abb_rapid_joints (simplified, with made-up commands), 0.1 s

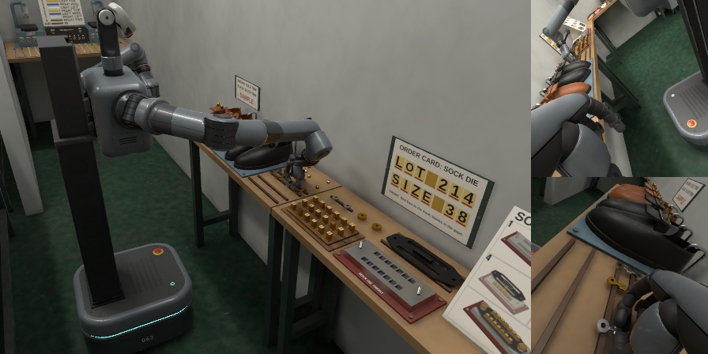R joints 62 76 -69 77 131 -73 -76, 561 -362 768, -10 -1 -99, 13 99 -2, 0, tips 17 33 107, 25 56 109, 6 44 71, -13 40 63. L joints -43 55 62 129 120 -104 -67, 250 441 876, 2 0 -100, -21 98 0, 45, tips 17 -4 124, 27 -88 125, 6 -44 75, -13 -40 66. Torso joints 507. Base. Camera -140 -1425 1485, 42 77 -48, 88 -47 3
T_ROB_R: MoveAbsJ [62.1,76.2,-69.3,76.7,131.0,-73.3,-76.4], v10, fine, tool0;
T_ROB_R: g_MoveTo 0.5;
T_ROB_R: Set_thumb [17.4,32.9,107.1];
T_ROB_R: Set_index [24.7,55.6,108.9];
T_ROB_R: Set_middle [5.6,44.1,71.3];
T_ROB_R: Set_ring [-13.2,40.1,63.0];
T_ROB_L: MoveAbsJ [-43.5,54.7,61.7,129.2,120.2,-104.0,-66.7], v10, fine, tool0;
T_ROB_L: g_MoveTo 44.9;
T_ROB_L: Set_thumb [16.9,-4.3,123.7];
T_ROB_L: Set_index [27.3,-87.8,125.0];
T_ROB_L: Set_middle [5.6,-43.6,74.6];
T_ROB_L: Set_ring [-13.1,-40.0,66.5];
Set_torso [507.2];
Set_base [0.0,0.0,0.0];

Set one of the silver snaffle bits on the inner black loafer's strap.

T_ROB_R: MoveAbsJ [62.1,76.1,-69.3,76.6,131.0,-73.4,-76.5], v10, fine, tool0;
T_ROB_R: g_MoveTo 0.1;
T_ROB_R: Set_thumb [17.5,36.7,105.4];
T_ROB_R: Set_index [23.7,51.6,106.8];
T_ROB_R: Set_middle [5.6,44.1,68.3];
T_ROB_R: Set_ring [-13.2,40.1,60.0];
T_ROB_L: g_MoveTo 44.7;
T_ROB_L: Set_thumb [17.1,-4.4,123.7];
T_ROB_L: Set_index [27.1,-87.6,125.0];
T_ROB_L: Set_middle [5.6,-43.9,74.4];
T_ROB_L: Set_ring [-13.1,-39.9,66.7];
